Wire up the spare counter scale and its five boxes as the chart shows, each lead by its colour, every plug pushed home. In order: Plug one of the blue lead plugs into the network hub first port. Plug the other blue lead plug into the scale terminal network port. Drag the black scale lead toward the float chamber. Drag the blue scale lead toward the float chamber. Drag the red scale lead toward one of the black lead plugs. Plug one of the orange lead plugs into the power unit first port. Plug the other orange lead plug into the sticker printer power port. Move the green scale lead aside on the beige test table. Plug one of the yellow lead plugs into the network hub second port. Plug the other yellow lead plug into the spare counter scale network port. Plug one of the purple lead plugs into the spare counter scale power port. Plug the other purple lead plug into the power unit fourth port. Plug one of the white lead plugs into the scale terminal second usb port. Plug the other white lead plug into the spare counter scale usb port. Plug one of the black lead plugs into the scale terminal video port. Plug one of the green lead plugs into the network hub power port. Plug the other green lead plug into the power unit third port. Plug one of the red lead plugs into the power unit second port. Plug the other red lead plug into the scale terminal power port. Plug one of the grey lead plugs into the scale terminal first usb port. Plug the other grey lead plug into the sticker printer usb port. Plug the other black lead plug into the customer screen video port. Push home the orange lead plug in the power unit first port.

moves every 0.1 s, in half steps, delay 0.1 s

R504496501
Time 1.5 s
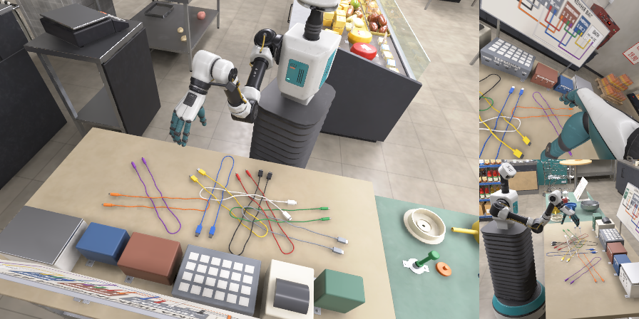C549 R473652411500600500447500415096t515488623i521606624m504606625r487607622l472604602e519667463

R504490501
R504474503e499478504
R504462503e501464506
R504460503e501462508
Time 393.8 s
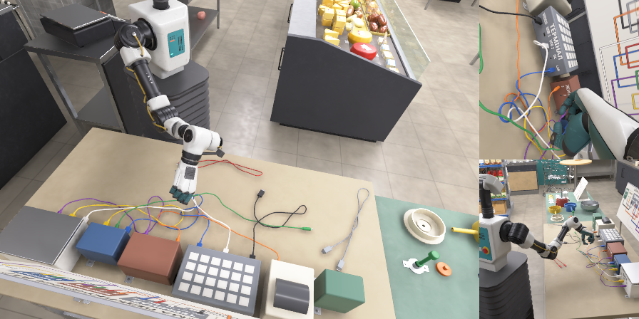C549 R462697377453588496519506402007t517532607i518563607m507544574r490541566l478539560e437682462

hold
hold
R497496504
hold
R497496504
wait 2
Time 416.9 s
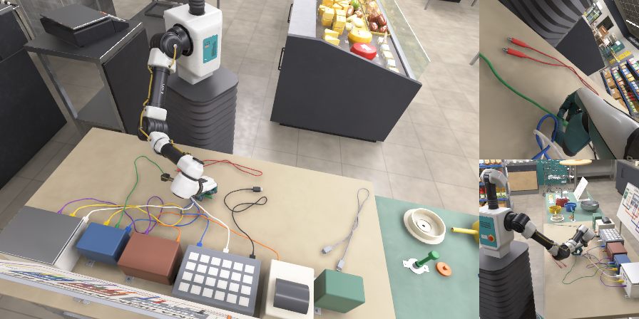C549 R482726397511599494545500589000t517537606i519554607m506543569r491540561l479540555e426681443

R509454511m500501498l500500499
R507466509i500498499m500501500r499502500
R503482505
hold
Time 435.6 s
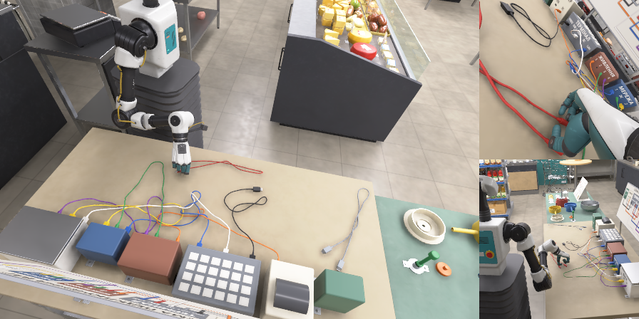C549 R456726430488599498525501403013t519525607i518563608m507543574r490540565l479539558e385702485

R482442526494500513500t499506499l500500501
R479442533493500523500r500500501
R477454533492500529500t499505499l500501501
R482470526492500527500
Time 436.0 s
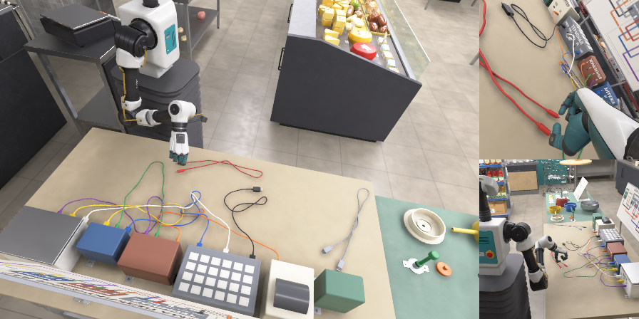C549 R451716436474596493525500403007t518531607i518563608m506543574r490540566l479539559e393705493

R490484515495500523500
R497492508496500514500
R499496504499500506500
hold
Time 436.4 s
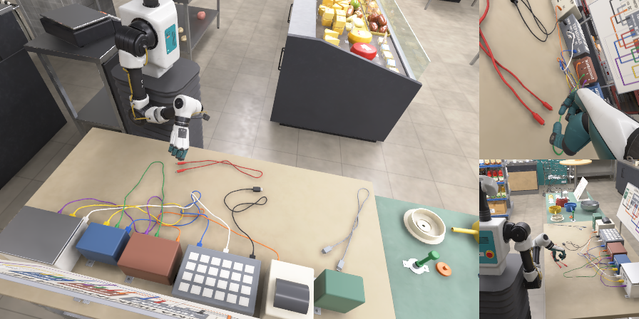C549 R449714438464593491525500403007t518531606i518563608m506543574r490540566l479539559e399706498

hold
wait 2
R500498500 B502502498
R498498500 B503503496
R498498500500498500500 B504505494
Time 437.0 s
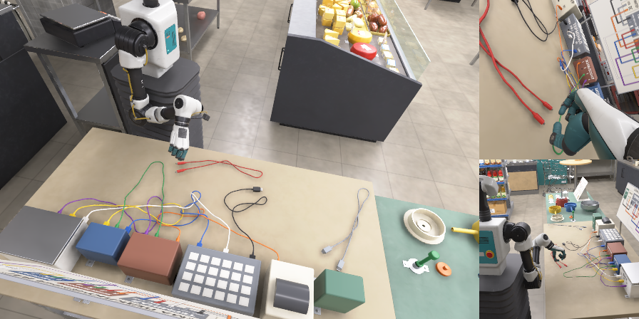C549 R449714437464593491525500403007t518531606i518563608m506543574r490540566l479539559e399706498

R498498498500496500500 B506506493
R496496497 B507508492
R497496495500496500500 B508508491
R495498495500496500500 B509509489
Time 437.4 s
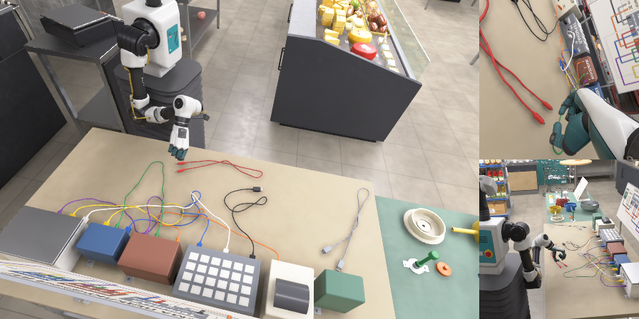C549 R449714438464593491525500403007t518531606i518563608m506543574r490540566l479539559e399706498

R495498495500494500500 B510510488
R495498495498494502500 B510511488
R495498495498494500500 B511512487
R493498495500494500500 B511512486
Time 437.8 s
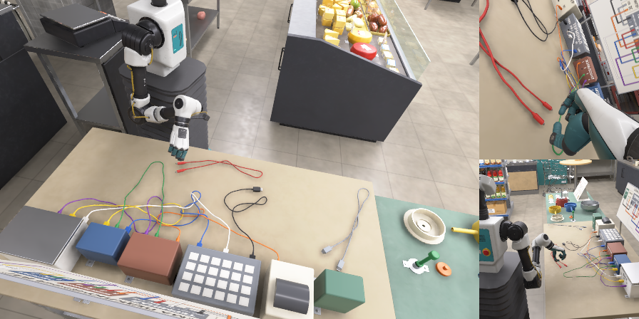C549 R449714437464593491525500403007t518531606i518563608m506543574r490540566l479539559e399705498

R493496493500494500500 B511512486
R493496493500496500500 B511512486
R493498493500496500500 B512512486
R495498495500494500500 B511512487
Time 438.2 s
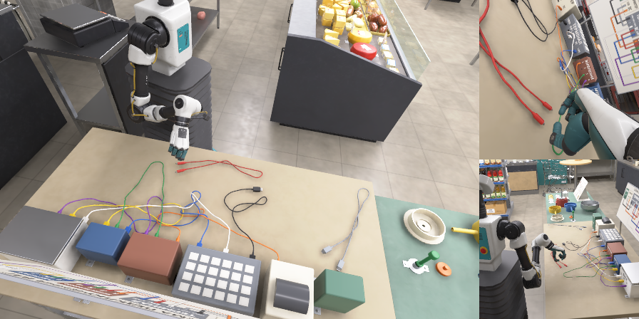C549 R449714437464593491525500403007t518531606i518563608m506543574r490540566l479539559e397703498

R495498495500494500500 B511511487
R493496495500496500500 B510510488
R495498495500496500500 B509510489
R495498495500496500500 B508509490
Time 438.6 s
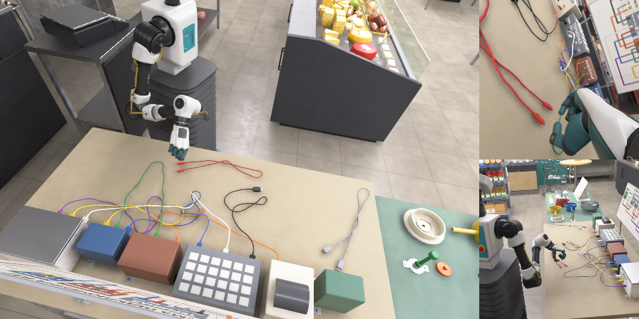C549 R449714437464593491525500403007t518531606i518563608m506543574r490540566l479539559e396701498

R496496497500496500500 B508508491
R496496497500496500500 B507507492
R498498498 B505506493
R500498500 B504504495
